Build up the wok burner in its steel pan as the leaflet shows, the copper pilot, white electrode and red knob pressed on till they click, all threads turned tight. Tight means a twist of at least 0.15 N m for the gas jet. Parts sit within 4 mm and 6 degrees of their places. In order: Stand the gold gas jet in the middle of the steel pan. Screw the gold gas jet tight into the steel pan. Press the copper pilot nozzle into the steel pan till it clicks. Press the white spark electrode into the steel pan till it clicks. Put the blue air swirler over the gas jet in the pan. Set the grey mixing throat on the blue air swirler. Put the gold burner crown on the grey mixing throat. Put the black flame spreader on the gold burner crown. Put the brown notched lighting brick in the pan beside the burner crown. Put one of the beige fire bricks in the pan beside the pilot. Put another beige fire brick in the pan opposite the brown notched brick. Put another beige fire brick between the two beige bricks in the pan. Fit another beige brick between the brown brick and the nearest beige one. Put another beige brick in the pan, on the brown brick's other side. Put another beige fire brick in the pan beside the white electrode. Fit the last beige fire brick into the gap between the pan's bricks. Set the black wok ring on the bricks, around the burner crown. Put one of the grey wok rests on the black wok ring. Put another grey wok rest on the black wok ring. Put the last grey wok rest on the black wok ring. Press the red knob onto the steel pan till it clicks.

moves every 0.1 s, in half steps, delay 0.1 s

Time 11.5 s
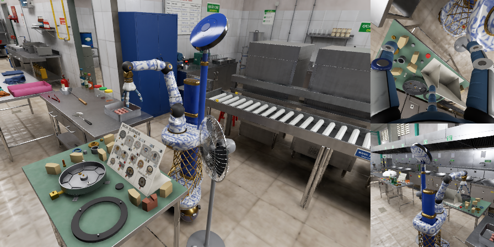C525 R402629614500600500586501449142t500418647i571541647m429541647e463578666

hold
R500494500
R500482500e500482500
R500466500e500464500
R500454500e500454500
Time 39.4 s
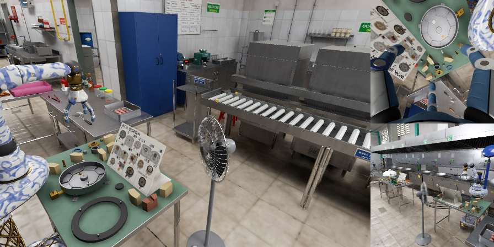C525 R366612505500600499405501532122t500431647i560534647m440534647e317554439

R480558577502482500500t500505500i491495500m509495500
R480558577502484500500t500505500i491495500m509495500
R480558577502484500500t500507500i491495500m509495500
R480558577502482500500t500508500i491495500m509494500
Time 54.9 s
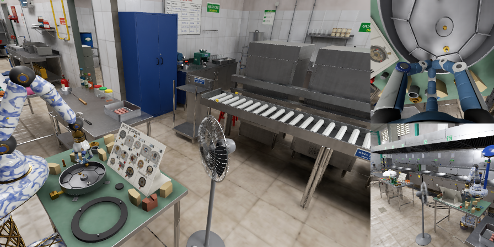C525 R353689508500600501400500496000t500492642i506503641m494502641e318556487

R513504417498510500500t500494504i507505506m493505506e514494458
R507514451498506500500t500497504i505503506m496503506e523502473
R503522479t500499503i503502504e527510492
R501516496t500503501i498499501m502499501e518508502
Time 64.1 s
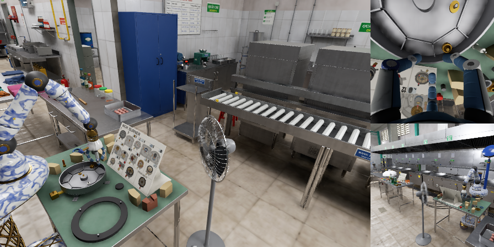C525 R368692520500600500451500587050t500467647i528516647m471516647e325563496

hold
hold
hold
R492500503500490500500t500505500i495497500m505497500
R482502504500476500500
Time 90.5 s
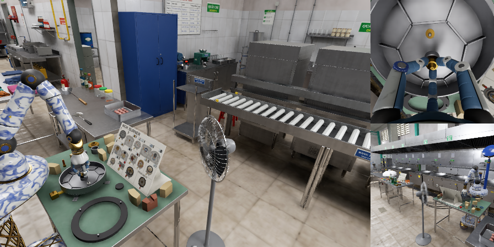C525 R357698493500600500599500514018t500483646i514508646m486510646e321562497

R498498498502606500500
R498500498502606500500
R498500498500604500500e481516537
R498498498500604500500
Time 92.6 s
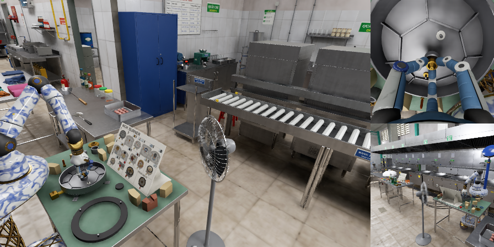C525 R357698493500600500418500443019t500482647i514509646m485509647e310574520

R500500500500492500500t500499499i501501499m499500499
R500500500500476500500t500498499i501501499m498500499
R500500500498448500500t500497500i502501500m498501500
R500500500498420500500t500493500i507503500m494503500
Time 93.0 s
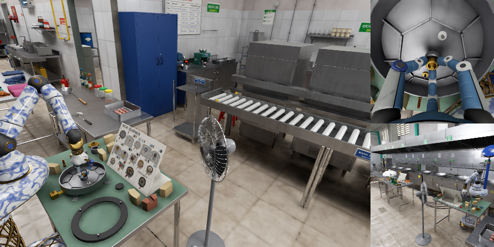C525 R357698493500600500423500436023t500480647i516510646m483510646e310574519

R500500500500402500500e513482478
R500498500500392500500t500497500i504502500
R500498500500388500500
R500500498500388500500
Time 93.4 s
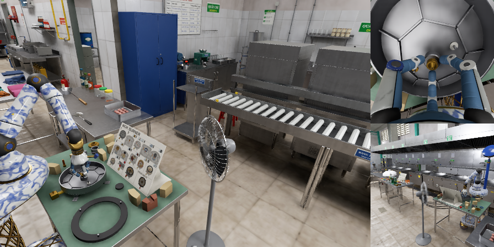C525 R357698493500600500480500402036t500474647i522513646m478513646e312570515

R500500498500388500500
R500498500500388500500
R500498500500388500500
R500500500500388500500
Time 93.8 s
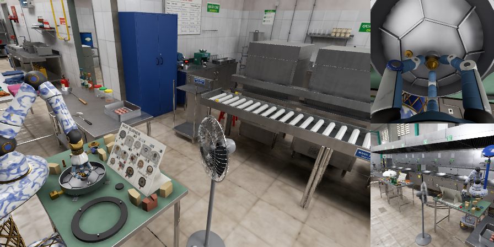C525 R357698493500600500558500419036t500474647i522513646m477513646e316565507

R500500500500388500500
R500500500500390500500
R500498500500388500500e512490472
R500498500498388500500
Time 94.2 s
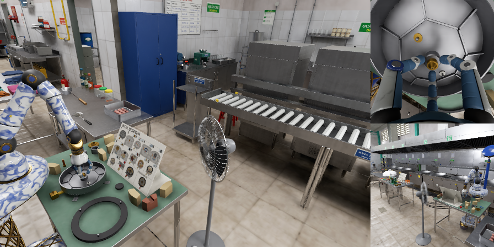C525 R357698493500600500599500487036t500474647i522513646m477513646e320562499

R500500500498388500500
R502500500500390500500
R500500500500390500500
R500500500500390500500
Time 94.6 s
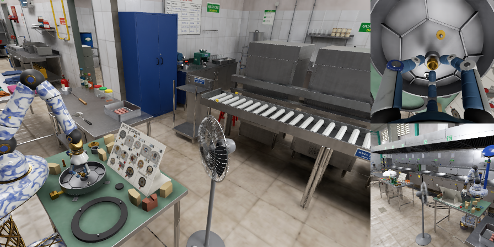C525 R357698493500600500577500564036t500474647i522513646m477513646e323561493

R500500500500388500500
R500498500500388500500
R500498500498388500500
R500500500498390500500
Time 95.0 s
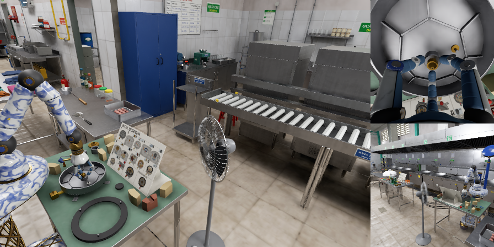C525 R357698493500600500506500600036t500474647i522513646m477513646e326559486

R500500500500388500500
R500500498500388500500
R500500498500390500500e509500481
R500500500500390500500
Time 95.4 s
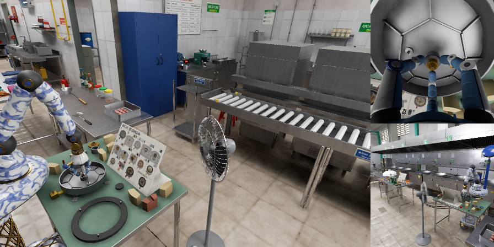C525 R357698493500600500431500572036t500474647i522513646m477513646e329559480

R500500500500390500500
R500500500500396500500
R500500500500408500500
R500500500500436500500t500505500i497498500m504498500
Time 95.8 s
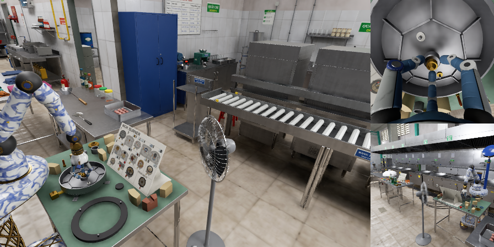C525 R357698493500600500400500502036t500474647i522513646m477513646e331559476

hold
Rt500505500i496498500m504498500
Rt500505500i496498500m504497500
Rt500505500i496498500m504497500
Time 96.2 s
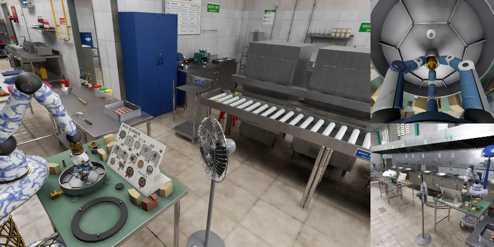C525 R357698493500600500404500473028t500479647i520512646m481511647e332560474

Rt500500499i496498500m504497500
R498498500500518500500t500499499i496497500m501500500
R500500500500546500500i496497500
R500500500500572500500t500504499i497499499m504497498
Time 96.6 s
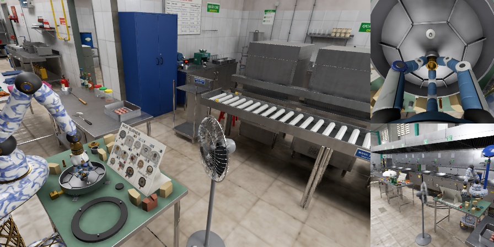C525 R357698493500600500402500478022t500480647i516509647m483509647e332559474

R500500500500592500500t500509496i490495494m512493494
R500500502500602500500t500514494i483492490m518489490
R500500502500604500500t500514493i482491489m520488488
R500498500500604500500
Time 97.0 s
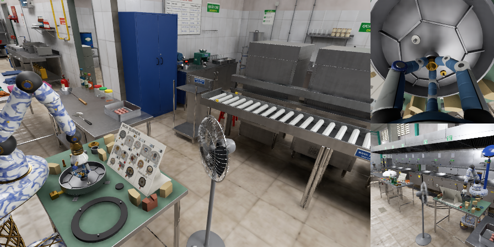C525 R357698493500600500408500539018t500483646i515506646m485510646e330559478

R500498500500604500500t500513494i481493490m518487489
R502498500500606500500e484502530
R502498500500606500500
R500498500500604500500
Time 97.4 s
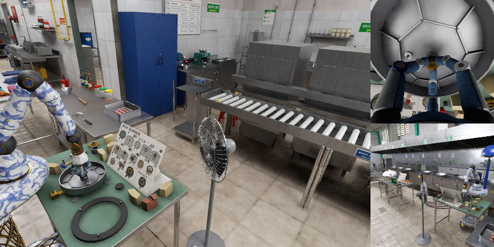C525 R357698493500600500462500592018t500484645i515506646m486511646e328559483

R502498500500606500500
R502498500500604500500
R502498500500604500500i480494489m517486488
R502500498500606500500
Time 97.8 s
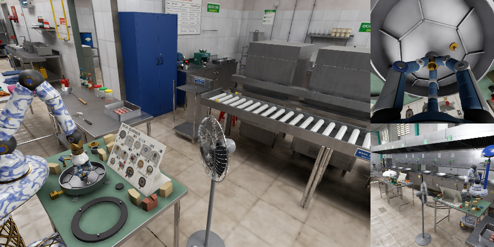C525 R357698493500600500536500593018t500483646i515506646m486510646e325560489

R500500498500606500500
R500498498500604500500e484506534
R500498498500604500500
R500500498500606500500
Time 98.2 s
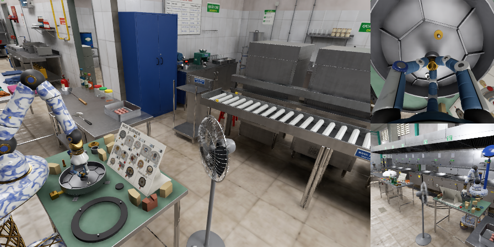C525 R357698493500600500591500541018t500483646i515506646m486510646e322561495

R500498498500606500500
R500498498500604500500
R500500498500604500500i480495490
R497500496500604500500
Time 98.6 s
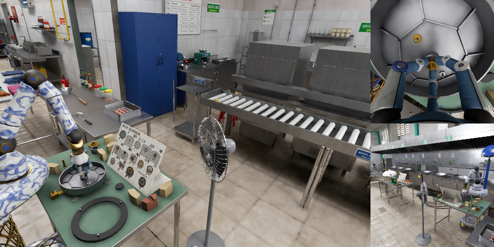C525 R357698493500600500594500466018t500483646i515506646m486510646e319563502

R498500498500606500500e481518537
R498500498500604500500
R498500498500604500500
R498500498500606500500
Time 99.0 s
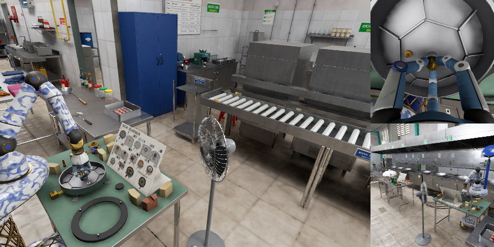C525 R357698493500600500544500410018t500483646i515507646m486510646e316567509

R498500498500606500500
R498500498500606500500e482522533
R498500498500604500500
R498500500500598500500i480496489m517486489
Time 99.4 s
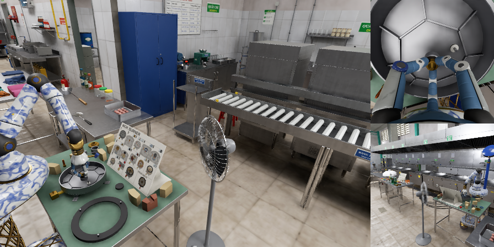C525 R357698493500600500469500405018t500483646i515506646m486510646e313571516

R498500500500586500500
R498500500500560500500
R498500500500528500500
R498500500500508500500t501512494i482497491m515487490
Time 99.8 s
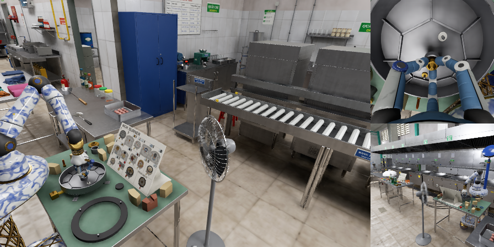C525 R357698493500600500420500440018t500483646i515507646m486510646e310575520

Rt501513493i480496490m517486489
hold
R498500502500498500500t500507497i490498495m509493495
R498500502500496500500t500500501i499500500m501500500
R498500500500494500500t500499500i501500500m499500500
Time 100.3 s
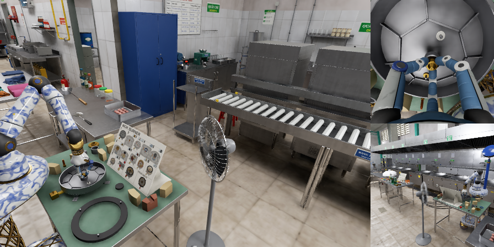C525 R357698493500600500418500443018t500483646i515507646m486510646e310575520

R498500500500490500500t500499500i501501500m499501500
R498500500500474500500t500498499i501501500m498501500e500500500
R500500500500450500500t500498500i502502500m498502500
R500500500500424500500t500494500i506505500m494503500
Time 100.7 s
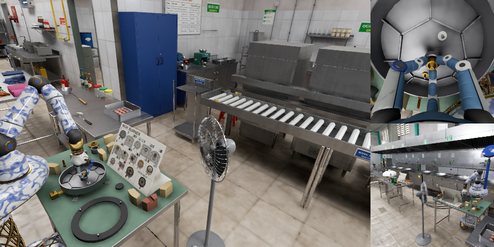C525 R357698493500600500421500438022t500481646i517507646m484511646e310574520

R500500500500406500500t500493500i507506500
R500500500500396500500t500496500i504504500m496501500
R500500500500392500500
R502498500500390500500
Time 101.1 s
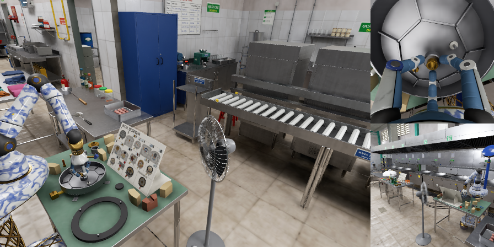C525 R357698493500600500477500403036t500473646i523513646m479513646e313571515

R500498500500392500500
R500500500500394500500e514484470
R500500500500394500500
R500500500500392500500
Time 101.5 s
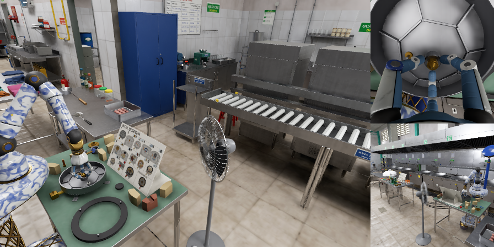C525 R357698493500600500554500416036t500474646i523513646m478513646e316566508

R500498500500390500500
R500498498500392500500
R500500498500392500500
R500500500500392500500
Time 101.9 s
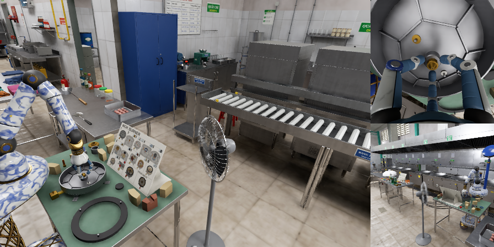C525 R357698493500600500598500479036t500474646i523513646m478513646e319563501

R502500500500392500500
R500500500500394500500e513494476
R500500500500392500500
R500500500498392500500
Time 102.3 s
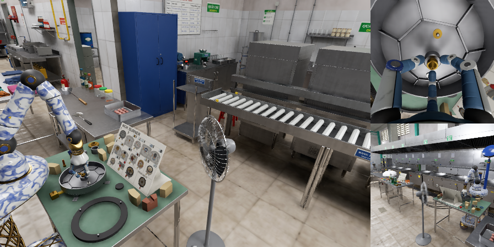C525 R357698493500600500584500554036t500474646i523513646m478513646e323561494

R500498500498392500500
R500498500500394500500
R500500500500394500500
R500500500500398500500
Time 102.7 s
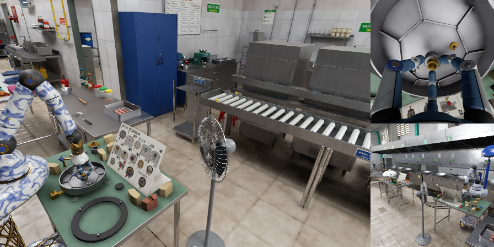C525 R357698493500600500521500598036t500474646i523513646m478513646e325560488

R500500500500412500500
R500500500500440500500t500504500i497498500m504498500
hold
Rt500504500i496498500m504497500
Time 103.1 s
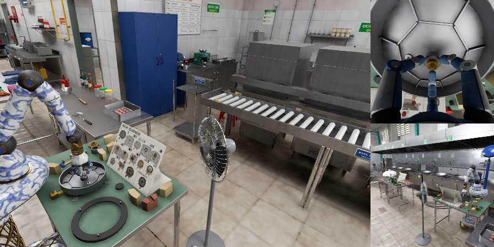C525 R357698493500600500459500591035t500475646i522513646m479513646e328560483

Rt500504500i496498500m504497500
Rt500504500i496498500m504497500
Rt500504500i496498500m501499500
R500500500500516500500t500504500i496498500m499500500
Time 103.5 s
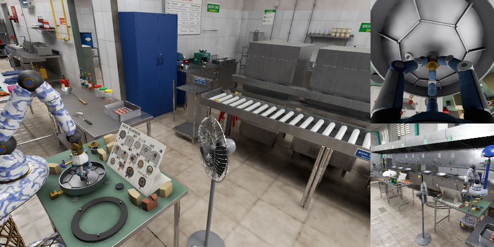C525 R357698493500600500457500590024t500480646i518510646m483510647e328560483

R500500498500542500500t500501500i499500500m502499499
R500500500500568500500t500505497i493496496m509495496
R500500500500586500500
R500500500500594500500
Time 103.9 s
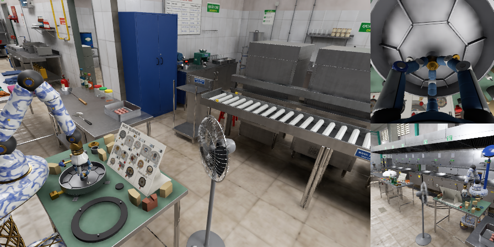C525 R357698493500600500484500599022t500482646i517509646m484510647e327560485

R500500500500596500500t500506498i493497497m507495497e486504530
R500500500500596500500t500507497i492496496m508494496
R500500500500596500500t500508497i490495496m509493495
R498500500500598500500
